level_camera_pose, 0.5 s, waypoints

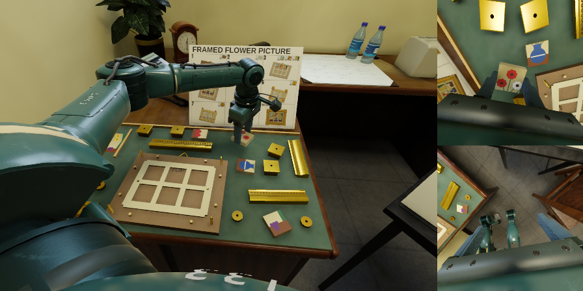R 355 226 79, 0 100 0, 80 0 -61, 110. L 78 439 521, 0 100 0, -60 0 -80, 51. Base. Head 37 43. Camera 1273, 0 68 73, 100 0 0
R589557270500600500580500439110 L519610380500600500440500420051 B500500500 E500500

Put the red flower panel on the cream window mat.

L500608369500600500511500401041 E499500
